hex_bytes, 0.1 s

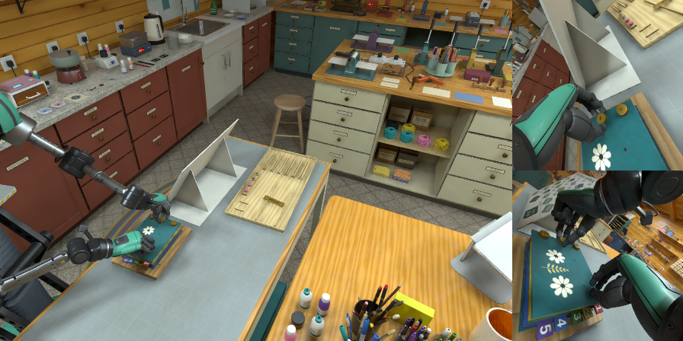R -358 896 712, 36 91 22, 75 -42 50, 2, tips 15 39 124, 23 56 126, 6 56 126, -10 40 66, -21 39 60. L -338 896 863, -1 100 1, -25 1 -97, 16, tips 13 -29 124, 25 -60 127, 6 -59 125, -10 -41 57, -22 -40 52. Base. Camera 977, 1 61 79, 100 -1 0

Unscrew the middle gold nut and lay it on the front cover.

800800800800800800D6180080080080080080080080080080080080080080080080A7F97FF811802A8CCDE7FF818801800800800800800800800800800800800800800800800
